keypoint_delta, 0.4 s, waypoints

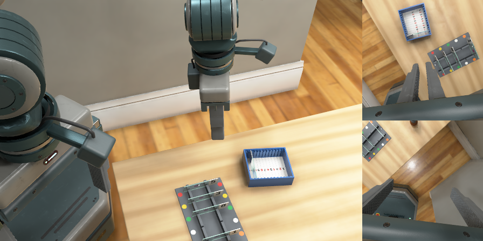R -150 465 252, 0 100 0, -54 0 -84, 128. L 70 585 515, 10 100 1, -5 1 -100, 16. Camera 732, 0 74 68, 100 0 0

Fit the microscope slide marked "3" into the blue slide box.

R500500500 L469562419528497511504498509
